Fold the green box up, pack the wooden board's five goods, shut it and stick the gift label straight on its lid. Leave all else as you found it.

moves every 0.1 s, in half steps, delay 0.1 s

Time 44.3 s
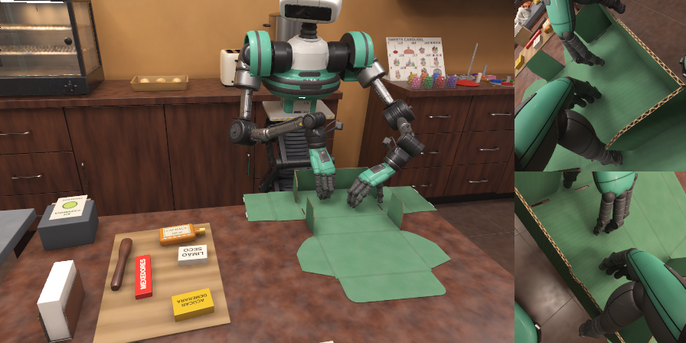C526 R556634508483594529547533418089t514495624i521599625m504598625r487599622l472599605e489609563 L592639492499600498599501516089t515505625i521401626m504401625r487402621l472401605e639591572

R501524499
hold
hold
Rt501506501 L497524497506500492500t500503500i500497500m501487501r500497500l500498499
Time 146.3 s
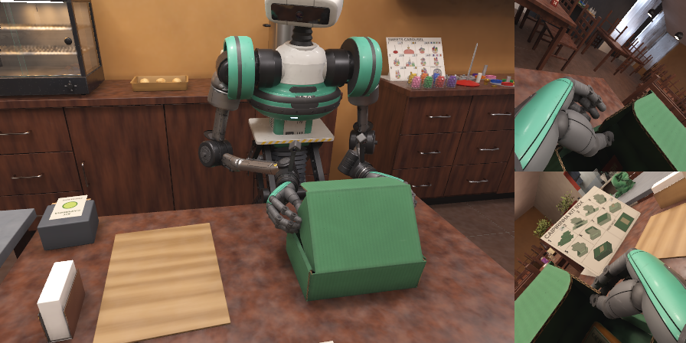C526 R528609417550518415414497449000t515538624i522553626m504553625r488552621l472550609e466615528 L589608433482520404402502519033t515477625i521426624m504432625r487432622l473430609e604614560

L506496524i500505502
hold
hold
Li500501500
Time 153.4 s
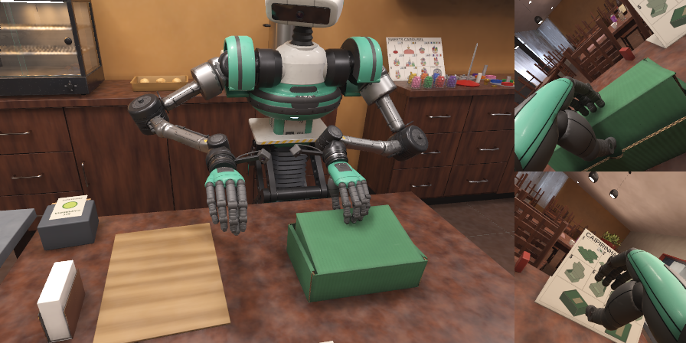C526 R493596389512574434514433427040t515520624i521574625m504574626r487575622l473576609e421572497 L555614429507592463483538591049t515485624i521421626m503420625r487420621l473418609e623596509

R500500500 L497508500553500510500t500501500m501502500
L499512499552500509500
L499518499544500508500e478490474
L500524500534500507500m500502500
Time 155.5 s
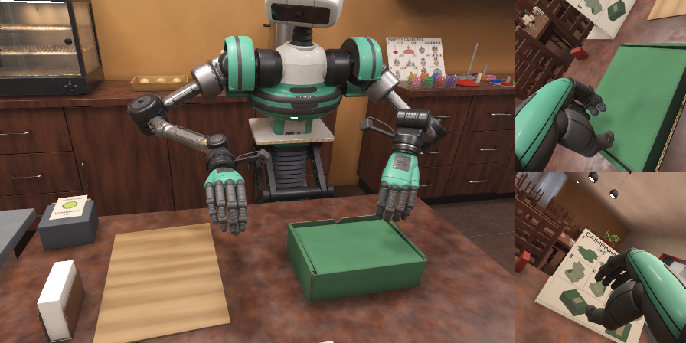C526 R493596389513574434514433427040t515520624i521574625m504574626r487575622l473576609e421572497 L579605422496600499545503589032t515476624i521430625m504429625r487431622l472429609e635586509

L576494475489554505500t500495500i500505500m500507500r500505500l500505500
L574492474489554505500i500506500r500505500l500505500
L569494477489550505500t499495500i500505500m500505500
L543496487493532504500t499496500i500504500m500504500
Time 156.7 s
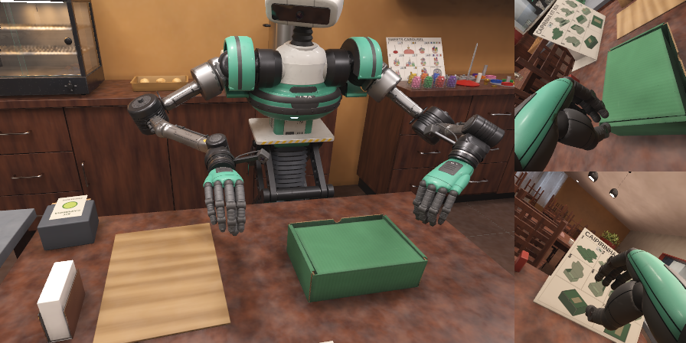C526 R492595388511575434514433427040t515520624i521574625m504574626r487575622l473576609e421572497 L598603415489599492580513558005t515462623i521443624m504441625r487439622l472437609e640581509

R458482479501512507500e504510504 Li500497501
R448482477503514509500e504514504
R436476473505516509500e504512504
R424478475507518510500e504514504
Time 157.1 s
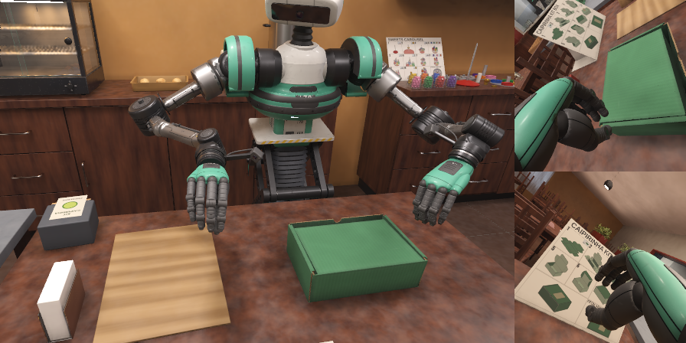C526 R483592383501576435511435425040t515520624i521574625m504574626r487575622l473576609e422573497 L598603415489599492580513558013t515467624i521440625m504439625r487439622l472437609e640581509

R412474476510520510500e505514506
R401480483512520510500e505518509 L501500501
R393480488517518509500e505518509
R385486498518516508500e505520511
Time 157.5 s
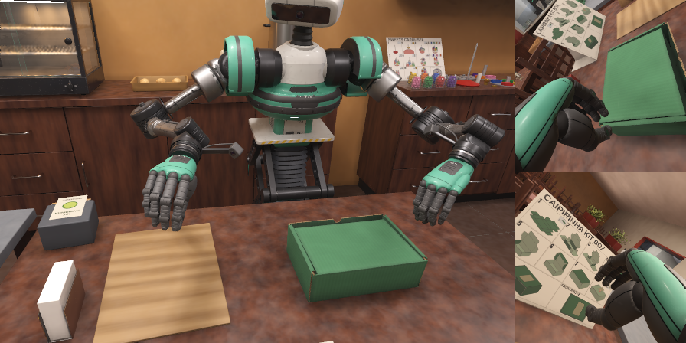C526 R463587379488580441505441419040t515520624i521574625m504574626r487575622l473576609e423576498 L598603415489599492580513558013t515467624i521440625m504439625r487439622l472437609e640581509

R381492508521514505500e505522514
R375496519524512502500e507522516
R373502532525506501500e507522519
R376508543526500498500e506522521
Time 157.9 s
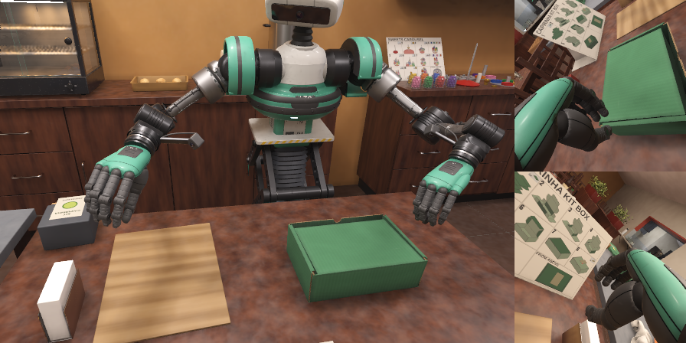C526 R438586381481588456498455411040t515520624i521574625m504574626r487575622l473576609e424580501 L598603415489599492580513558013t515467624i521440625m504439625r487439622l472437609e640581509

R377512556524496496500e506524524
R379516567521492494500e506522527
R380520577517488489500e506522530
R386526589513486488500e505520531
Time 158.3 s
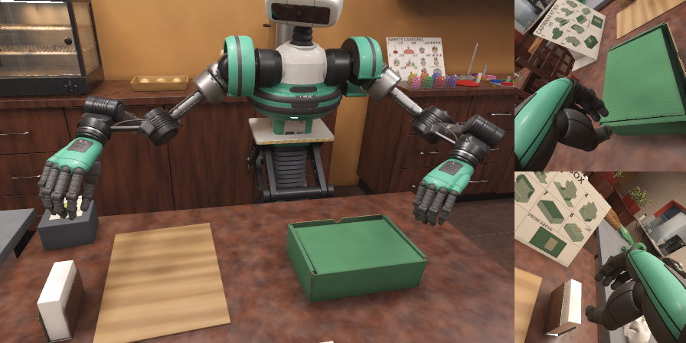C526 R413589394487594470501470405040t515520624i521574625m504574626r487575622l473576609e425585506 L598603415489599492580514558013t515467624i521440625m504439625r487439622l472437609e640581509

R389534601510486485500e505522534
R396538611506484483500e506520536
R406542619502484482500e506518536
R417542625496484481500e507516537
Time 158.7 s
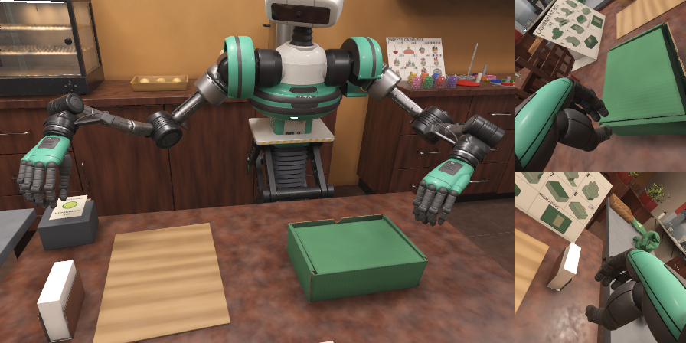C526 R391597415501597474508474404040t515520624i521574625m504574626r487575622l473576609e426590514 L598603415489599492580513558013t515467624i521440625m504439625r487439622l472437609e640581509

R430542629492484483500e507516537
R441538630485484484500
R452532624481486488500
R461526619478488491500
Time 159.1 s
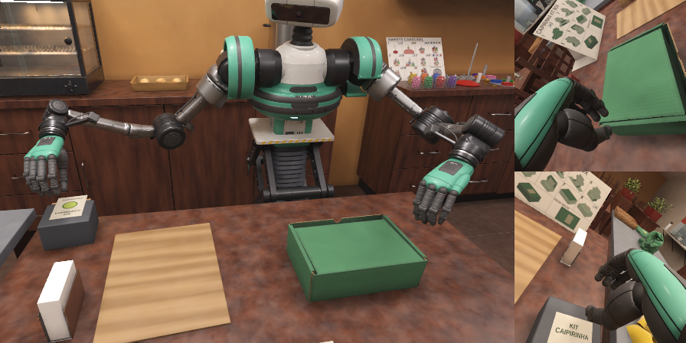C526 R378605441516593467515464408040t515520624i521574625m504574626r487575622l473576609e428594522 L598603415489599492580514558013t515467624i521440625m504439625r487439622l472437609e640581509

R468520612475490494500
R474518604473492498500
R480514596474494502500
R486510584477496502500
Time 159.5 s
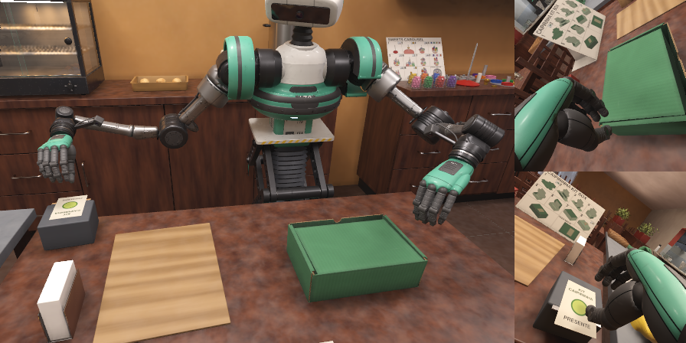C526 R372608463522584451519447417040t515520624i521574625m504574626r487575622l473576609e430596529 L598603415489599492580514558013t515467624i521440625m504439625r487439622l472437609e640581509

R489506570479498504500
R494506558481500504500
R496504545487500504500
R496502531491500503500
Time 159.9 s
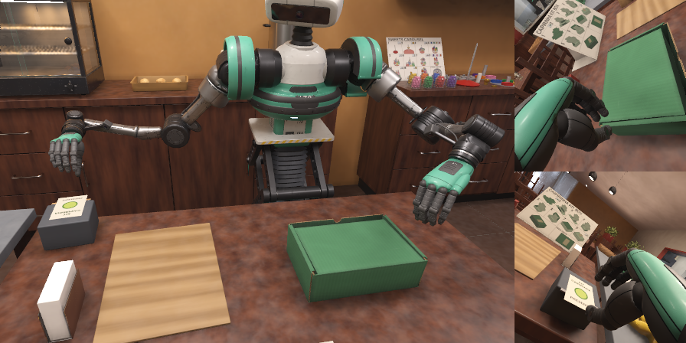C526 R370609477520576438521435427040t515520624i521574625m504574626r487575622l473576609e432597533 L598603415489599492580513558013t515467624i521440625m504439625r487439622l472437609e640581509

R498500516
R500500506
hold
hold
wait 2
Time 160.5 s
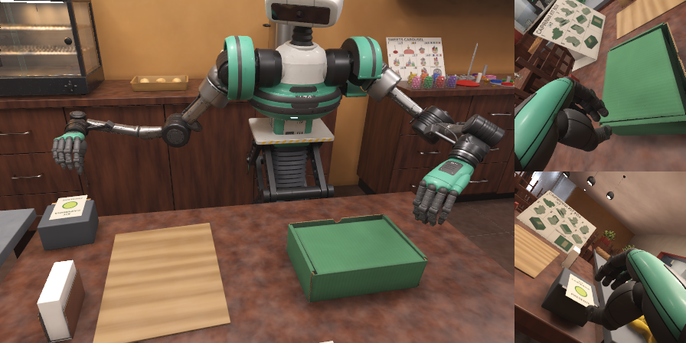C526 R369609480519575436522434428040t515520624i521574625m504574626r487575622l473576609e432597535 L598603415489599492580513558013t515467624i521440625m504439625r487439622l472437609e640581509

hold
R499498499
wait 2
R500504497
R502528484497500500500
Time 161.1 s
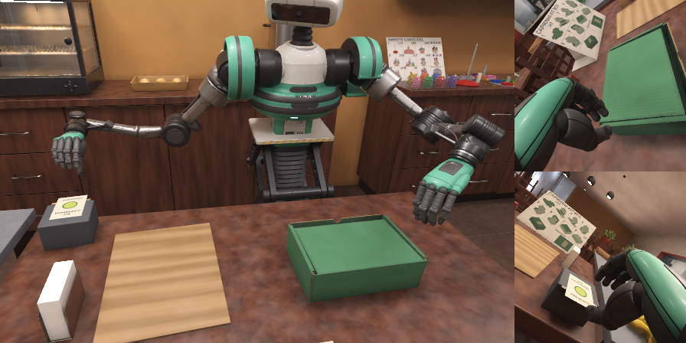C526 R369609480519575436522434428040t515520624i521574625m504574626r487575622l473576609e432597535 L598603415489599492580513558013t515467624i521440625m504439625r487439622l472437609e640581509

R504554472t500501500i500499500m500499500r500499500
R505564462
R507556458500498500500t500502500i500498500m500498500r500498500l500498500
R510534458t500504500i500498500r500498500
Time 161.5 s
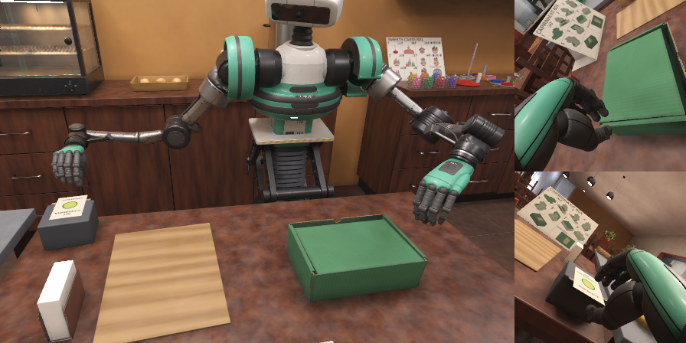C526 R370619473520574435522433429038t515520624i521573625m504573626r487574622l473576609e433598532 L598603415489599492580513558013t515467624i521440625m504439625r487439622l472437609e640581509

R510512461t500502500i500498500m500497500r500497500l500498500
R511500462t500502500m500499500l500497500
R511500465t500506499i500496499m500497499l500498500
R508500476t500501500i500499500m500499500
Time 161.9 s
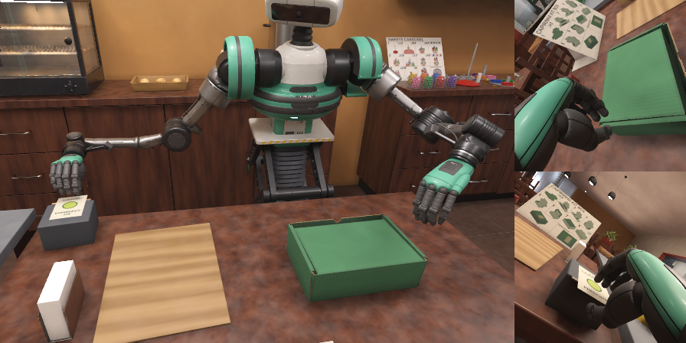C526 R372622465520574436522433430033t515523624i521571625m504571626r488571622l473573609e433599528 L598603415489599492580513558013t515467624i521440625m504439625r487439622l472437609e640581509

Rt500504499i500497499m500498499
Rt500498500i500501500m500501500
Rt500500501i500498500m500497500r500497500l500497500
Rt500502501i500498501m500496501r500495500l500495500
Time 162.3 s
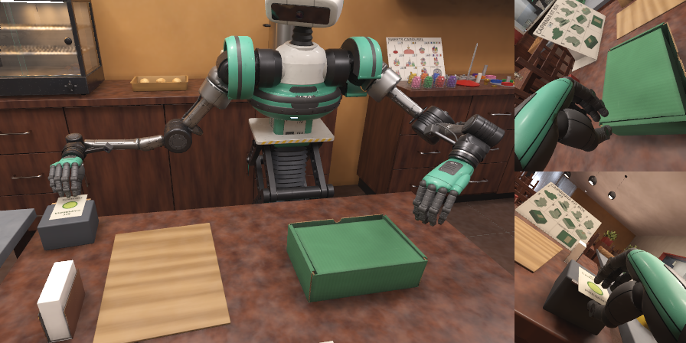C526 R373623463520574436522433430029t515526624i521569625m504570625r488571622l473573609e434599527 L598603415489599492580513558013t515467624i521440625m504439625r487439622l472437609e640581509

Rr500495500l500495500
Rt500505500i500496500m500495500r500494500l500495500
Rt500505500i500494500m500494500r500494500l500495500
Rm500494500r500494500l500495500
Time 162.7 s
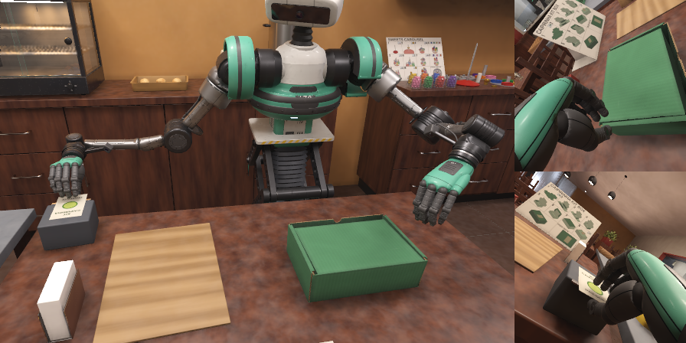C526 R373623463520574436522433430021t515529624i521565625m504564626r488564622l473566609e434599527 L598603415489599492580513558013t515467624i521440625m504439625r487439622l472437609e640581509

Rt500505500i500495500m500494500r500494500l500495500
Rt500505500i500494500m500494500r500494500l500495500
Rt500505500i500494500m500494500r500494500l500495500
Rt500505500i500494500m500494500r500494500l500495500
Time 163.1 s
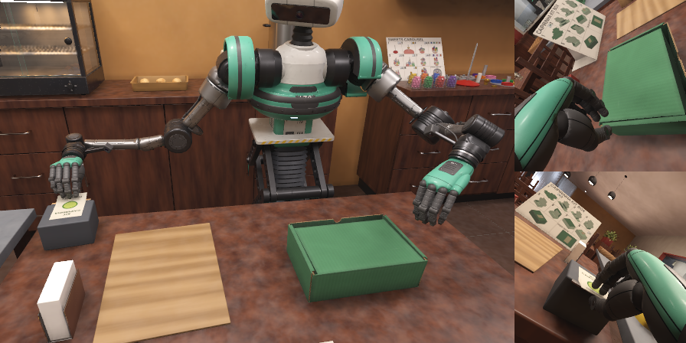C526 R373623463520574436522433430008t515535625i521558626m504556626r487557622l472560609e434599527 L598603415489599492580513558013t515467624i521440625m504439625r487439622l472437609e640581509

Rt500505500i500494500m500495500r500495500l500495500
Rt500506500i500494500m500499499l500495500
Rt500504499i500498499m500497498r500496499l500494500
Rt501509497i500497498m500496498r500497499l500495500
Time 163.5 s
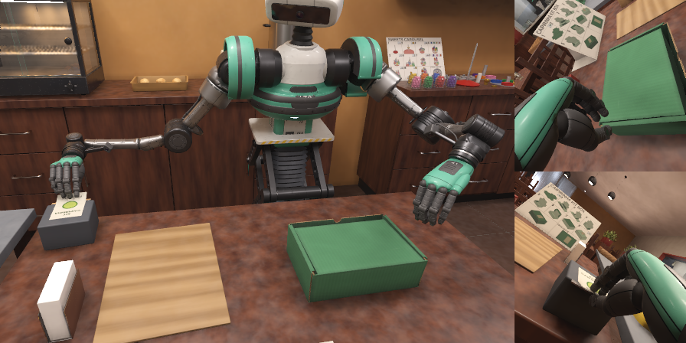C526 R373622463520574435522432430003t515536626i521554627m504554626r487552622l472554609e434599527 L598603415489599492580513558013t515467624i521440625m504439625r487439622l472437609e640581509

Rt501513495i499495497m500495498
Rt501514495i499494497
Rt501512496m500495498r501497499
R500502503t501510496
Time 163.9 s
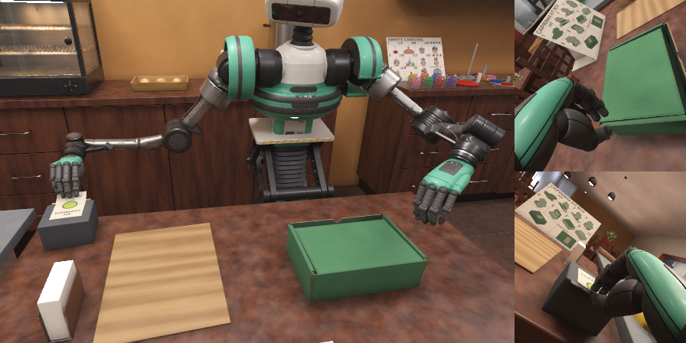C526 R373622463520574435523432430000t515540624i521553625m504554626r487551622l472550609e434599527 L598603415489599492580514558013t515467624i521440625m504439625r487439622l472437609e640581509

R494492517497500497500
R489478532493500496500
R487460542492502497500m501494497
R490448539492500497500
